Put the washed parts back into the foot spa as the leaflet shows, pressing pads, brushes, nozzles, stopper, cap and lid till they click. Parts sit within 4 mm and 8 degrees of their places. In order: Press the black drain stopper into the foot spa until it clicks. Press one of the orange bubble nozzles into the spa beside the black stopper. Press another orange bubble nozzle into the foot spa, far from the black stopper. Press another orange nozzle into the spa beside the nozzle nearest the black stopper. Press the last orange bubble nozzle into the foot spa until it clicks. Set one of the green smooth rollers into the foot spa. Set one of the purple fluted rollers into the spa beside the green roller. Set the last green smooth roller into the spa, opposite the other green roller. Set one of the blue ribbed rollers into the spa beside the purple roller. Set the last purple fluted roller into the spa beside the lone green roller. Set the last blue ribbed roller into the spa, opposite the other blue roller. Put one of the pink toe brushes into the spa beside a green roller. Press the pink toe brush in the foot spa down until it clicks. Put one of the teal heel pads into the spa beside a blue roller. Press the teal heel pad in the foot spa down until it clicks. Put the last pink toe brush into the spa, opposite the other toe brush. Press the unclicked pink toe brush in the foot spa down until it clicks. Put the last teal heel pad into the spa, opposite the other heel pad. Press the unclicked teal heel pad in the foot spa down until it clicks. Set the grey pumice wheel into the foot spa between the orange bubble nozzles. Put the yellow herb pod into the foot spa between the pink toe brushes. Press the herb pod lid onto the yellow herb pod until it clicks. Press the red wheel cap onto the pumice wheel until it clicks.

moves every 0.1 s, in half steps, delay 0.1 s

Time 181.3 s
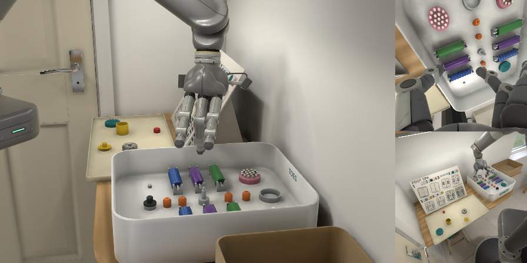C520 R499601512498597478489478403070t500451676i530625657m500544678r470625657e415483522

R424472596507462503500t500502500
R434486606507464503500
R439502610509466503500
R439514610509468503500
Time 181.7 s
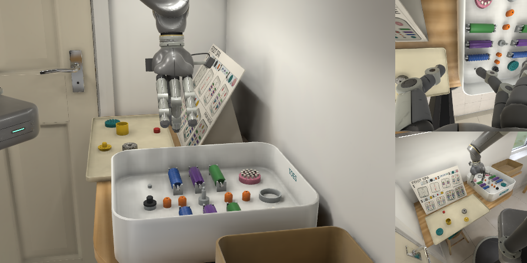C520 R485597532503598482515482403068t500453676i530625657m500544678r470625657e403477524

R440524609509468503500
R440530609511468505500
R441530606511468505500
R442528608511468505500
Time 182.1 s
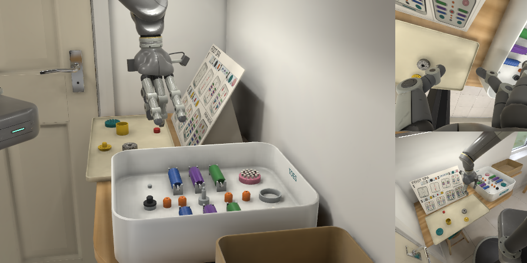C520 R470604559504599491542490410068t500453676i530624657m500544678r470625657e398475528

R443524610509468503500
R443522610508468504500
R442522608508468504500
R443522610508468504500
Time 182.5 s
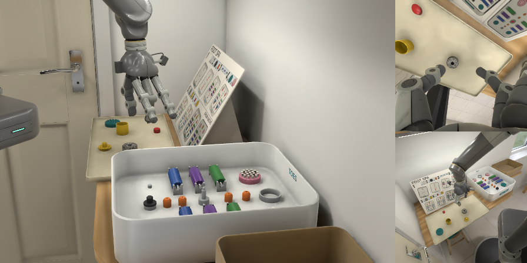C520 R458608581503600496561495421068t500453676i530625657m500544678r470625657e398476533

R442524611506468506500
R444524611503468505500
R443524610501466502500
R443524610503466501500
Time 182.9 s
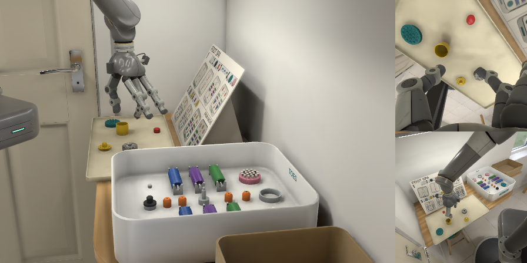C520 R444614609500600499581499442068t500453676i530625657m500544678r470625657e403482545

R443524610503466501500
R449522604502468499500
R455522592502472499500
R466522568503480501500
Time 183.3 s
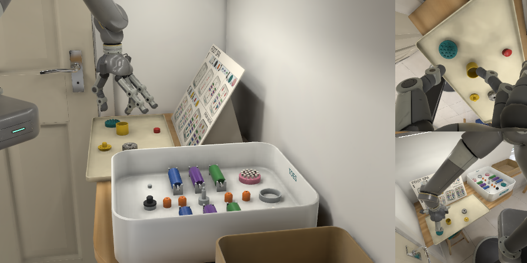C520 R432619632500600499593500463068t500453676i530625657m500544678r470625657e405490559

R478520543503488501500
R492512520502494499500
hold
hold
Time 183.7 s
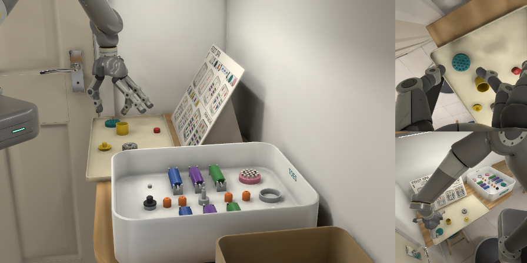C520 R429622638500600500595500469068t500453676i530625657m500544678r470625657e405493563

hold
hold
R498502501t500501500m500499500
R500520500t500505500m500495500
R500538500
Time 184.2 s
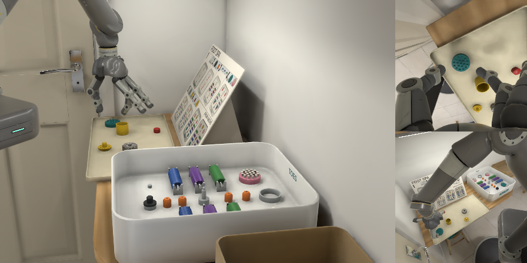C520 R429622638500600500595500469068t500453676i530625657m500544678r470625657e405493563

R500540500t500505500m500495500
R500530500t500505500m500495500
R499520498t500505500m500495500
R500514500t500505500m500495500
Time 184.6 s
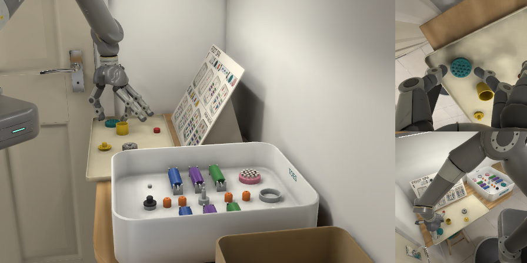C520 R429630638500600500595500469058t500458676i530625657m500539678r470625657e407496566

R500508500t500505500m500495500
Rt500505500m500496500
Rt500502500m500501500
Rt500504499i500498501m500494499r500498502
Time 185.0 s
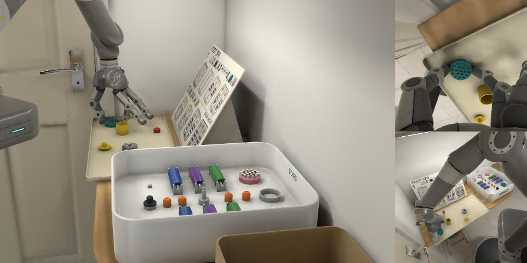C520 R429632638500600500595500469049t500462676i530625657m500534678r470625657e408497567

Rt500509498i500493506m500487497r500493506
R500500500500500500500t500512497i500493506m500481495
R500496500i500492506r500493506
R502478496t500513497i500492506m500482495r500492506
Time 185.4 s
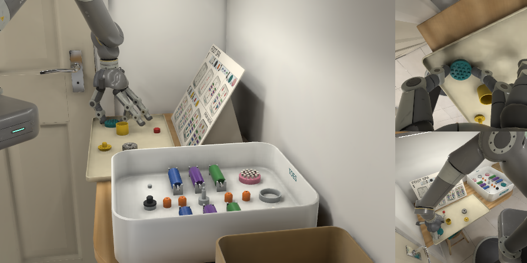C520 R429632638500600500595500469046t500463676i530619662m500533678r470619662e408497567

R506458487i500492506r500492506
R522444457500502500500i500492505r500492506
R538442427i500492505r500492505
R545448405499506503500i500492505
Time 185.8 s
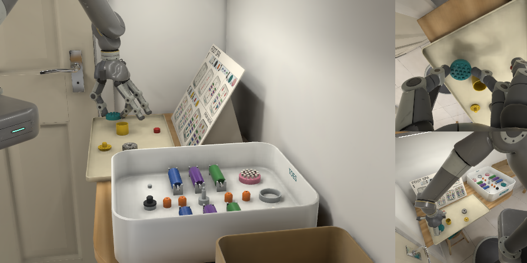C520 R433623631500600500595500468045t500464676i530609669m500532678r470611668e406492561

R542458393498508501500i500492505r500497502
R535466386500510500500i500492504r500496502
R531470384501514502500
R530472382499514503500i500495502r500497502
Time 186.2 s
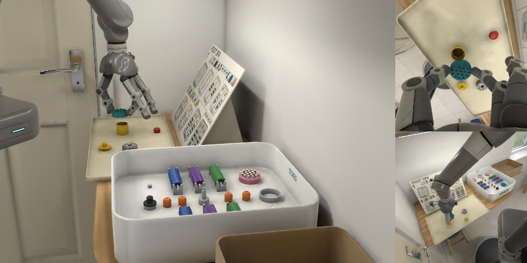C520 R442614607500600501592501462045t500464676i530599674m500532678r470604672e403481544

R530472382497512502500i500496502r500496502
R531472384498512501500
R532472382499512503500r500499500
R532476382499512503500r500499500
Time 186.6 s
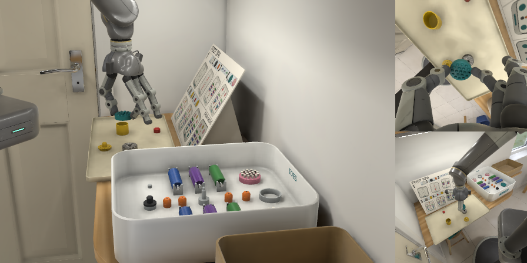C520 R449606578499600502588502452045t500464676i530595676m500532678r470600675e394473527

R532478382498512501500r500498501
R534480384498512501500
R534484381499512503500r500496501
R534486381499510503500
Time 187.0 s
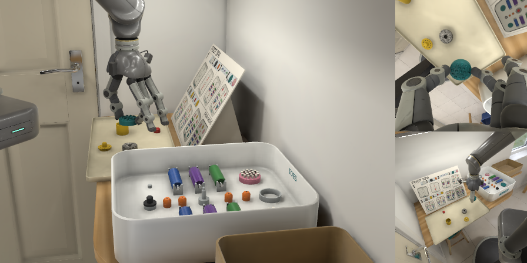C520 R456603555498600502583503445045t500464676i530594677m500532678r470598675e389471521

R534488381498510501500
R534490381498510501500
R534494381500510500500
R535510383499512498500
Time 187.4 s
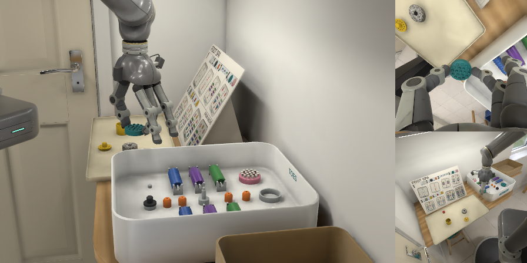C520 R465600525497600503578505438045t500464676i530594677m500532678r470595676e389470513

R535528390497514499500
R533550413498514501500
R527570436498514501500
R516568466
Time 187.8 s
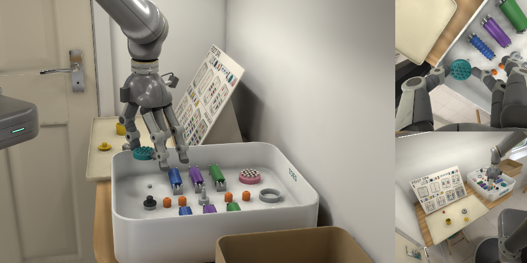C520 R472611505496600503571505430045t500464676i530594677m500532678r470595676e401475507

R507552488498504497500
R500528500
hold
hold
